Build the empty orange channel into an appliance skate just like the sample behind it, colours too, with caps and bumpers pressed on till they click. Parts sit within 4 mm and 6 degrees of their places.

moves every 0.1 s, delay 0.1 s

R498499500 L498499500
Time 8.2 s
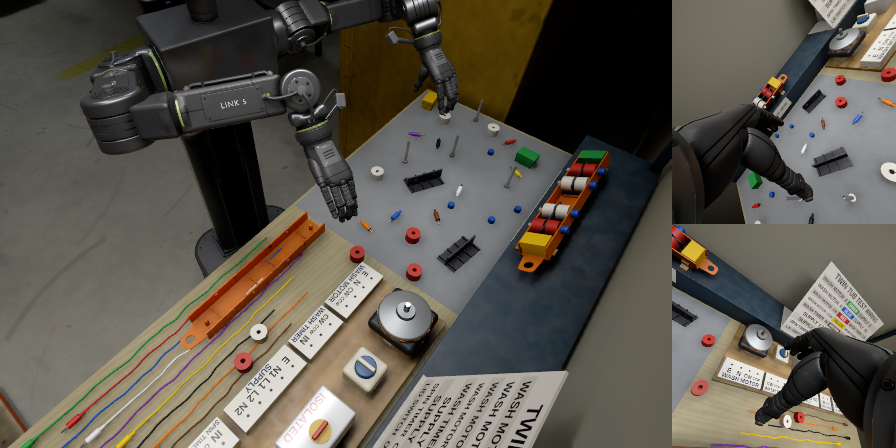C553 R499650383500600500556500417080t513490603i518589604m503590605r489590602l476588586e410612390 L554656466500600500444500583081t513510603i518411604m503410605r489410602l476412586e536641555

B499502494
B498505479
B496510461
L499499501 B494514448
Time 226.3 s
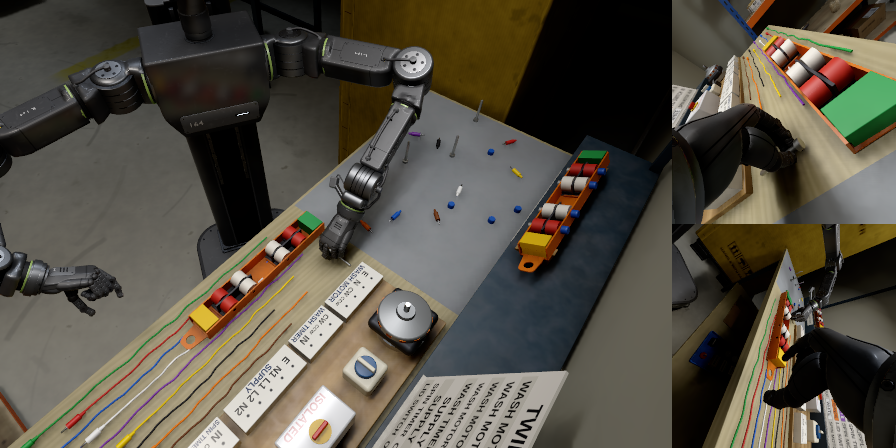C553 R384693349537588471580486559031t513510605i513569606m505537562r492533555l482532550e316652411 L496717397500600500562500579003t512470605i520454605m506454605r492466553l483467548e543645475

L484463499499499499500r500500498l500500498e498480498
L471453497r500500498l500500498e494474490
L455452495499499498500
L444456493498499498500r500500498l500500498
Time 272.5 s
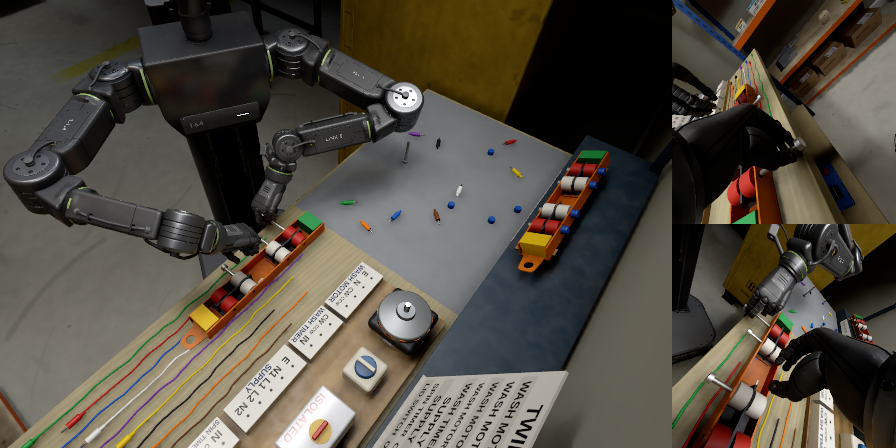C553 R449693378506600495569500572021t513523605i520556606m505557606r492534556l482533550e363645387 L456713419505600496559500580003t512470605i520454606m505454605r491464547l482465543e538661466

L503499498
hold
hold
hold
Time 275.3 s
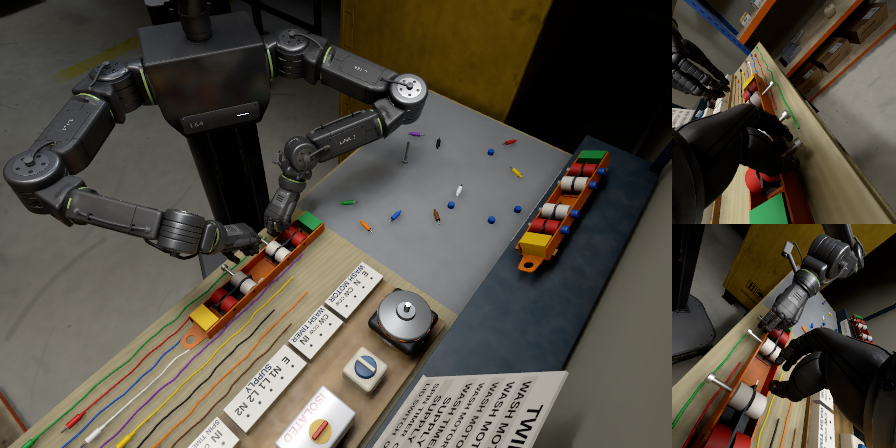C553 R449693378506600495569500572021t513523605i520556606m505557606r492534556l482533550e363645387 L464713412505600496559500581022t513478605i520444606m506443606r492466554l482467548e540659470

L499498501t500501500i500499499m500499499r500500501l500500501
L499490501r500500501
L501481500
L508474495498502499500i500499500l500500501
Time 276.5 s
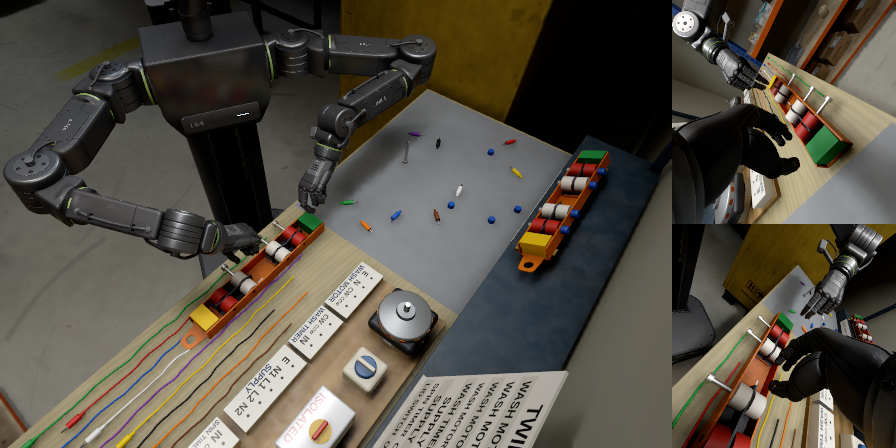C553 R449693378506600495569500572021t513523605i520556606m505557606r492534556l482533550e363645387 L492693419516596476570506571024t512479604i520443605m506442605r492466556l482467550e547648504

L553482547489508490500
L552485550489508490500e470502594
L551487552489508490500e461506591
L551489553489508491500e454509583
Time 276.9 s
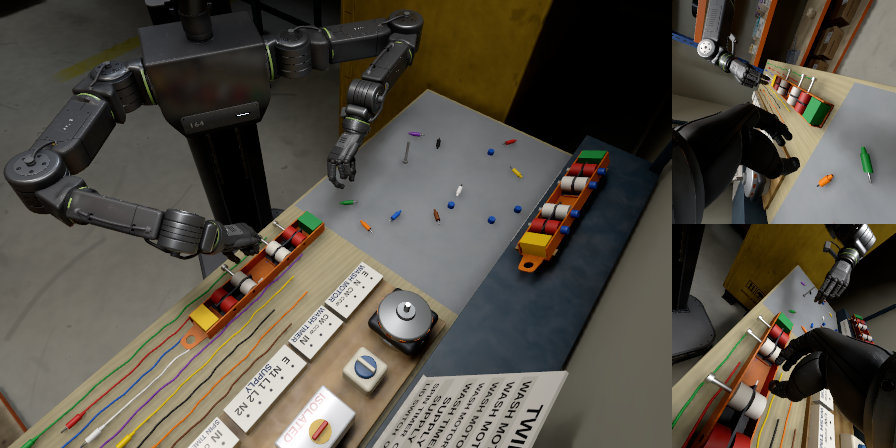C553 R449693378506600495569500572021t513523605i520556606m505557606r492534556l482533550e363645387 L509688433523590462577507564024t512479604i520443605m506442605r492466556l482467550e540649534

L550491554489508491500e448515576
L549495555489508491500
L547498557488508491500
L545503558488508491500
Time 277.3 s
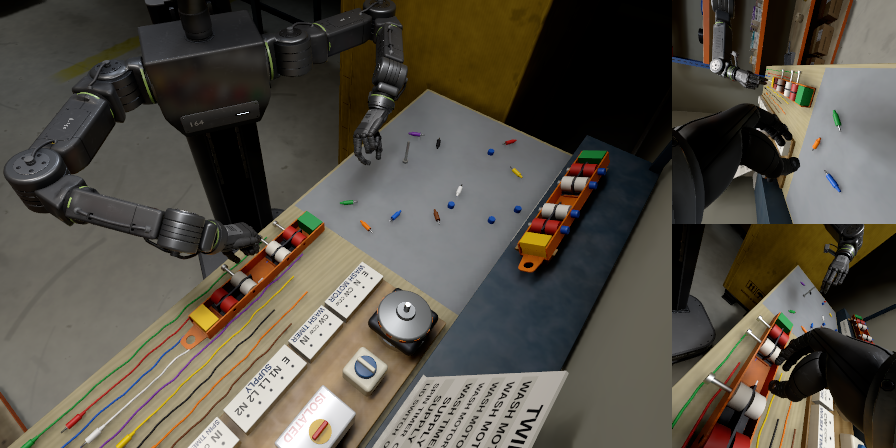C553 R449693378506600495569500572021t513523605i520556606m505557606r492534556l482533550e363645387 L525685450528581449582507556024t512479604i520443605m506442605r492466556l482467550e523654556

L543506560488508491500
L541512561489509491500e453534525
L538518561489509491500e458533518
L533527560489509492500e464521515
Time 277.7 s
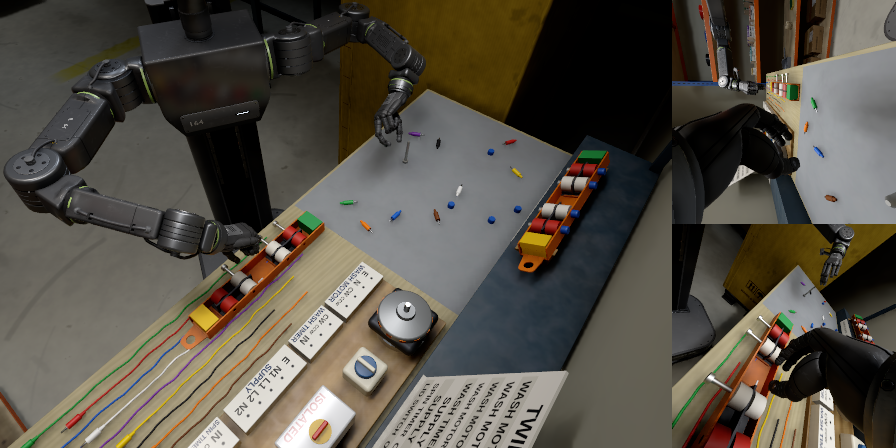C553 R449693378506600495569500572021t513523605i520556606m505557606r492534556l482533550e363645387 L539688468530571437588505548024t512479604i520443605m506442605r492466556l482467550e507664566

L527535557489508492500e471505513
L518545551489508491500e477494512
L510550543490507491500e482501507
L504546528492506493500e489509502
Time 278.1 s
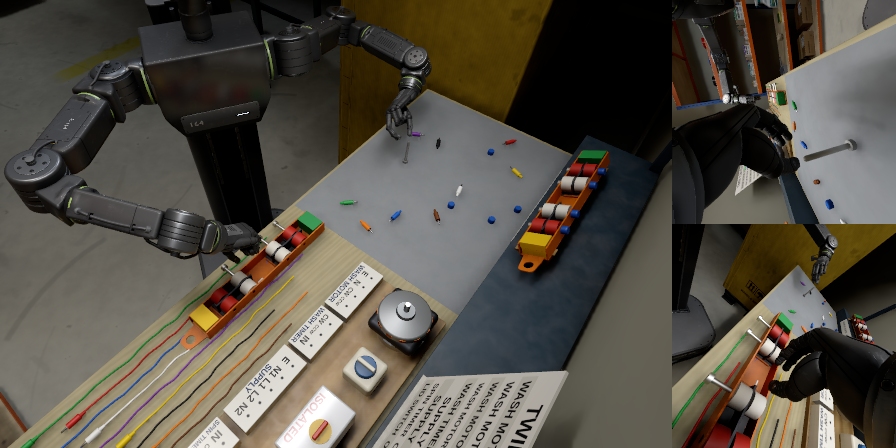C553 R449693378506600495569500572021t513523605i520556606m505557606r492534556l482533550e363645387 L546700484530559425592503539024t512479604i520443605m506442605r492466556l482467550e498666570

L501537514495504495500
L499523505
hold
hold
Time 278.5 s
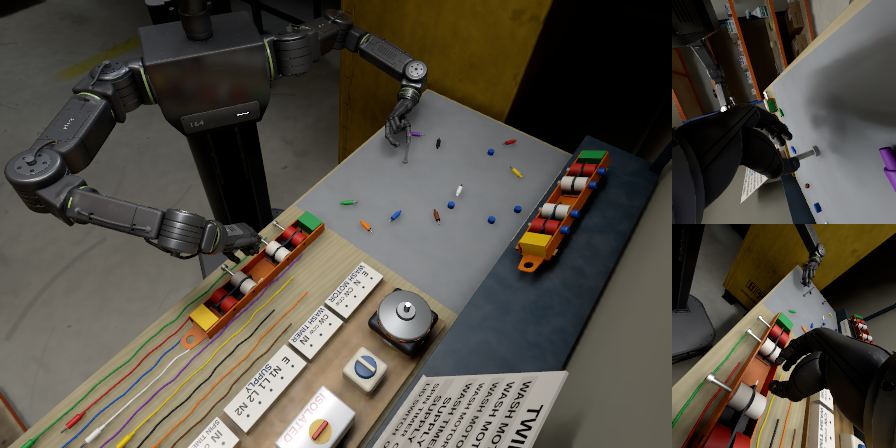C553 R449693378506600495569500572021t513523605i520556606m505557606r492534556l482533550e363645387 L547709487530554421593501536024t512479604i520443605m506442605r492466556l482467550e497669569

L498501501
hold
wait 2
L502503495500500499500
L504506489
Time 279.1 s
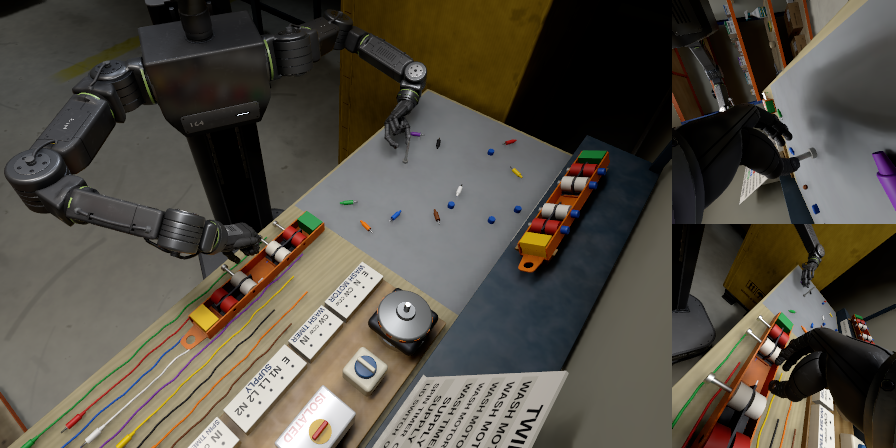C553 R449693378506600495569500572021t513523605i520556606m505557606r492534556l482533550e363645387 L546710487530555422593500536024t512479604i520443605m506442605r492466556l482467550e497669569

L505510484
L506511482t500497500i500502500m500502500
L505510484t500495500i500504500m500504500
L504508487
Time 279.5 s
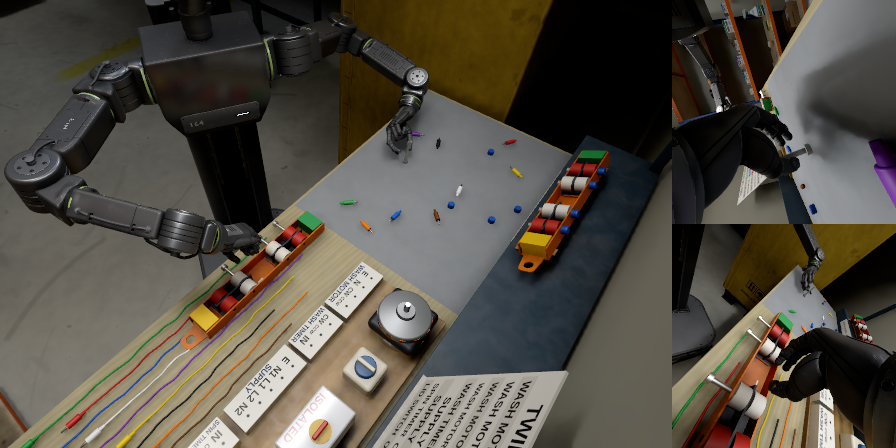C553 R449693378506600495569500572021t513523605i520556606m505557606r492534556l482533550e363645387 L548713482530554422593500536021t513477604i520444605m506443605r492466556l482467550e501672567

L502505492t500496500i500504500m500504500
Lt500496500i500504500m500504500
Lt500496500i500504500m500504500
Lt500496500i500504500m500504500
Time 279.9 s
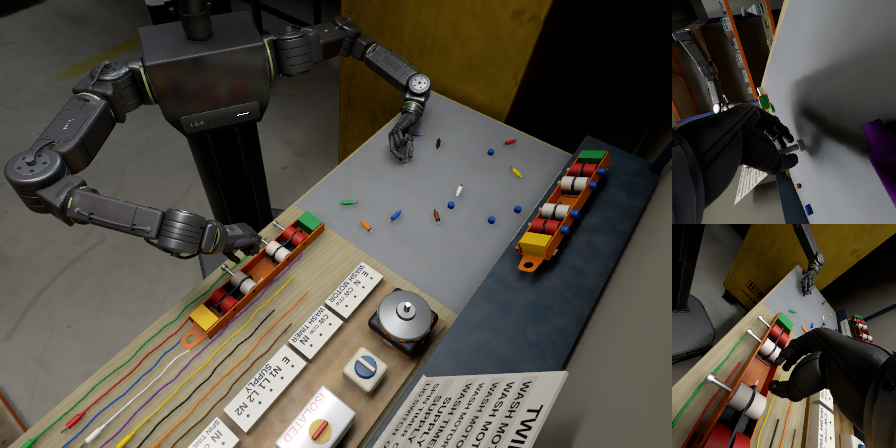C553 R449693378506600495569500572021t513523605i520556606m505557606r492534556l482533550e363645387 L549715479530554422593500536011t513472604i520449605m506449605r492466556l482467550e503672565

L499499500t500496500i500504500m500504500
Lt500496500i500505500m500504500
Lt500500499i499500500m500505500
Lt500497499i499501500m499501500
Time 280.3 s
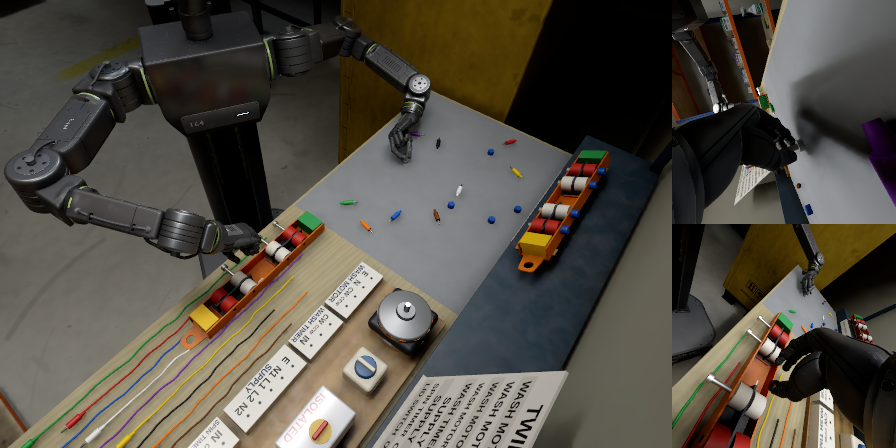C553 R449693378506600495569500572021t513523605i520556606m505557606r492534556l482533550e363645387 L549715479530554422593500536005t513470605i521452606m506453605r492466556l482467550e503672565

Lt501491497i499503498m499502498r500500499l501500499
Lt501487496i499505498m499503498r500500497l501500498
L499497500t501491497m500503498
L497489498501500501500l501500498
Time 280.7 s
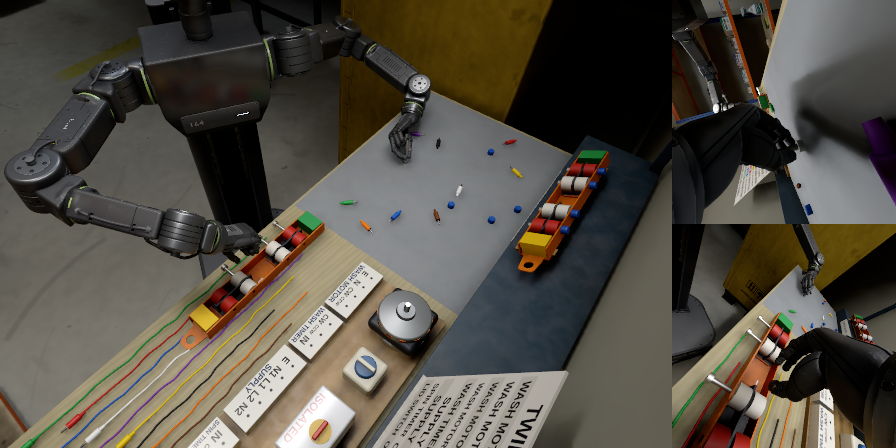C553 R449693378506600495569500572021t513523605i520556606m505557606r492534556l482533550e363645387 L549715479530554422593500536003t512467604i520452605m505453605r492466554l482467549e503672565

L495480494504499503500r500500498l500500498
L487474482509497506500r500500498
L479474468513496509500r500500498l500500498
L471478456517495512500m500504498r500500498
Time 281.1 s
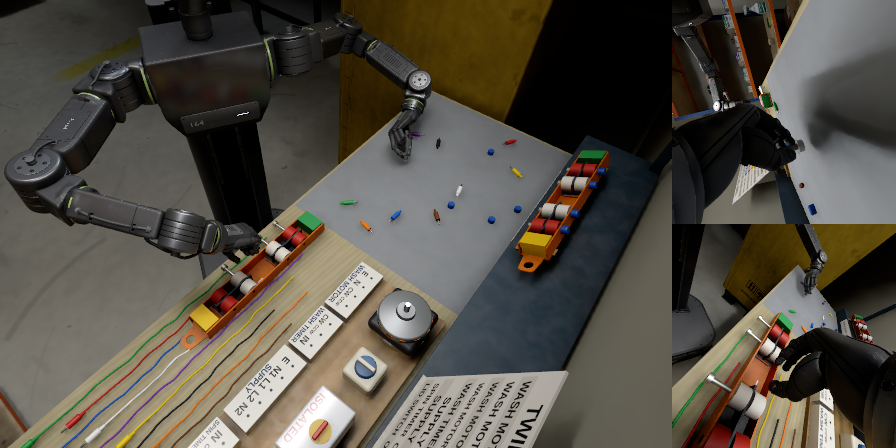C553 R449693378506600494569500572021t513523605i520556606m505557606r492534556l482533550e363645387 L548709476529560426593501537003t513468604i520452605m505453605r492466551l482467547e506667566

L466482449518494514500t501491497i499506498r500500498l500499498
L464486446519493515500t501490497r500500498
L463489445520493515500m499505498r500499498l500499498
L462491445520493515500
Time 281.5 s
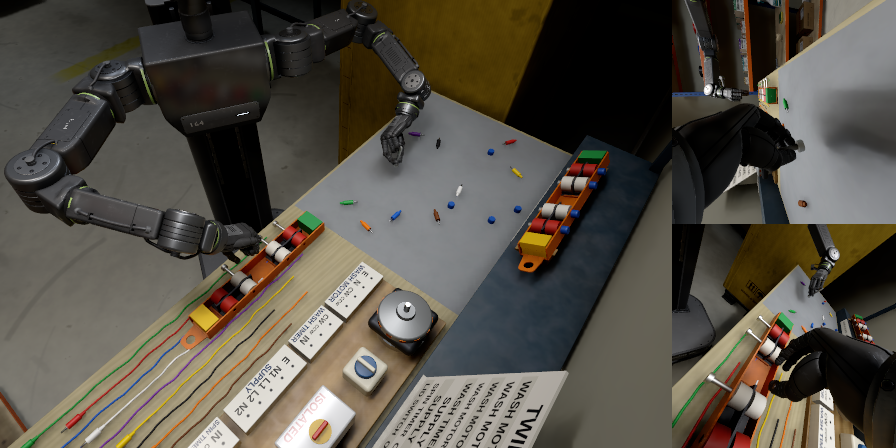C553 R449693378506600495569500572021t513523605i520556606m505557606r492534556l482533550e363645387 L538705461524578442589506544003t513468604i520452605m506453605r492466549l482466544e520655558

L462493444520494515500r500499499
L462494443519494515500
L463495443520493515500
L463497443520493515500i499507498r500499499l500499499
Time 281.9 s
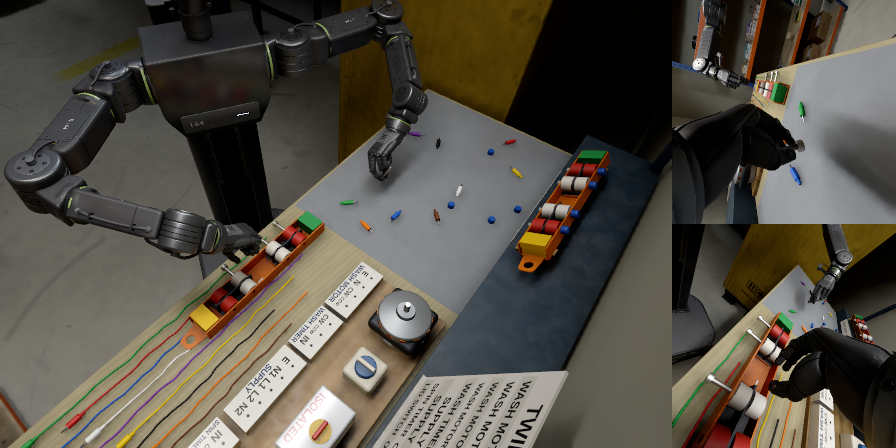C553 R449693378506600494569500572021t513523605i520556606m505557606r492534556l482533550e363645387 L527703444513592462585510552002t513468604i520452605m505453605r492465548l482465543e537649540

L464498443520493515500
L464499443520493515500
L464500443520493514500
L464501443520493514500t500489496m500504498
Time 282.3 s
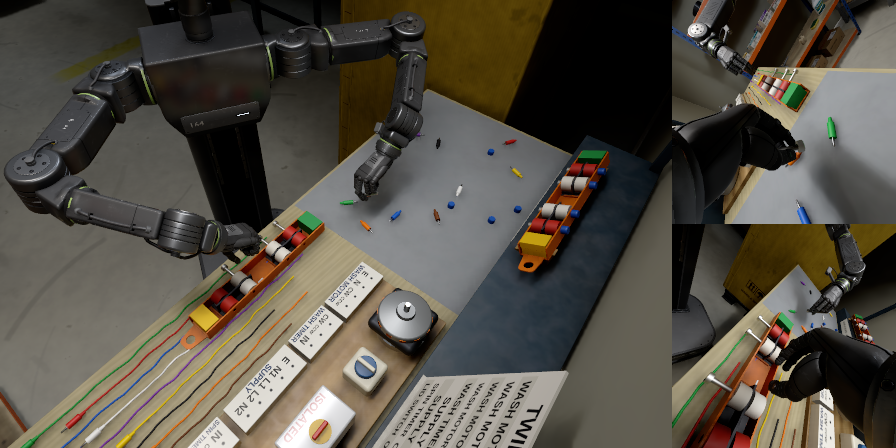C553 R449693378506600494569500572021t513523605i520556606m505557606r492534556l482533550e363645387 L515703427499599484579511560002t513468604i520453605m505454605r492464547l482465542e546649515

L464502443520493514500e505502417
L464503443520493514500e497503416
L465505443520493514500e490504417
L465508444520493514500e484508422
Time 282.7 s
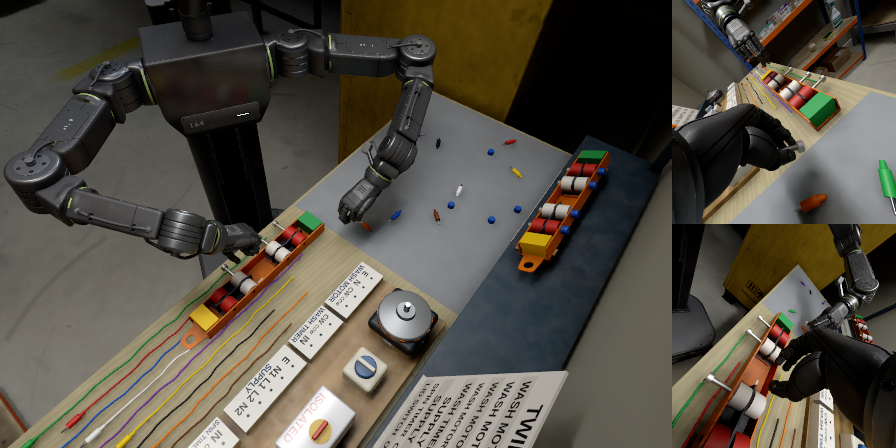C553 R449693378506600494569500572021t513523605i520556606m505557606r492534556l482533550e363645387 L504704409483598506573508568002t512468604i520453605m505453605r492464547l482465542e547651489

L466510445520493514500e478511425
L467514446519493514500e472514428
L469518450518493513500
L476522462515494511500
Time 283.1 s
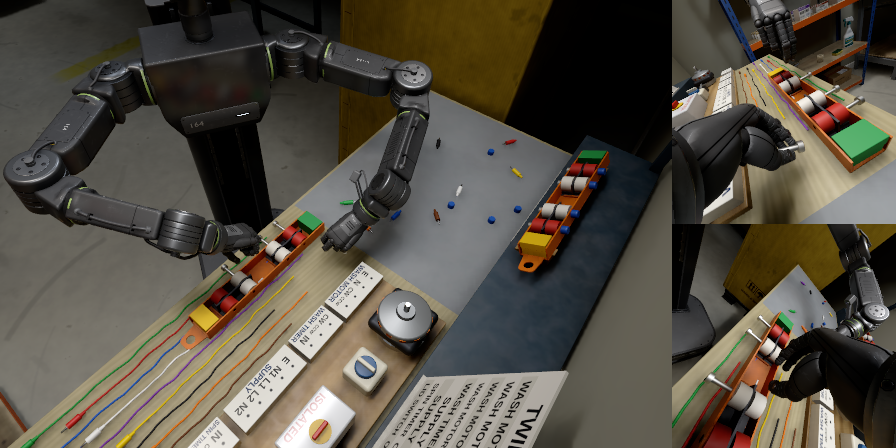C553 R449693378506600494569500572021t513523605i520556606m505557606r492534556l482533550e363645387 L493708393467591526567503574002t512468604i520453605m505453605r492464547l482465542e539655466

L484524476510496508500
L492520488
L498515495502498502500t501492497i499504498m500504498
L500511499t500497499i500501499m500501499
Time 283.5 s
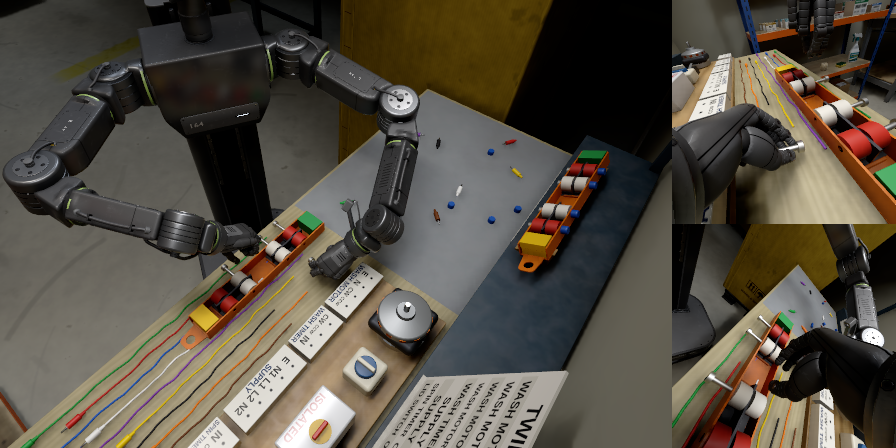C553 R449693378506600495569500572021t513523605i520556606m505557606r492534556l482533550e363645387 L488715385458584534564500577002t512468604i520453605m505453605r492464547l482465542e533660457

L500509501t500501500i500499500m500499500
Lt500501500i500499500m500499500
Lt500502500i500498500m500498500
Lt500502500i500497500m500497501
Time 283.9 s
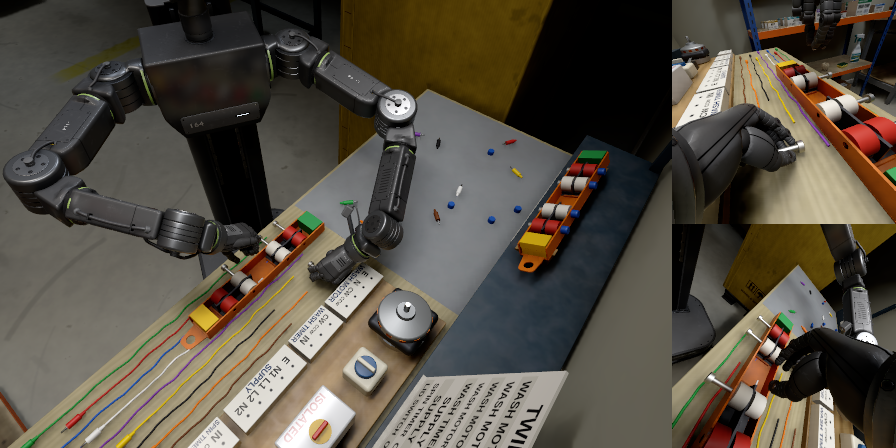C553 R449693378506600494569500572021t513523605i520556606m505557606r492534556l482533550e363645387 L488717385457584534563500578005t512470604i520451605m505453604r492464547l482465542e533661457

Lt500505500i500494500m500493501r500500501l500501501
Lt501507499i500494500m500489501r500502503l501502502
Lt501506500i500495500m499488502r500501505l500501503
Lt501503500m499488503r500501503l501502504
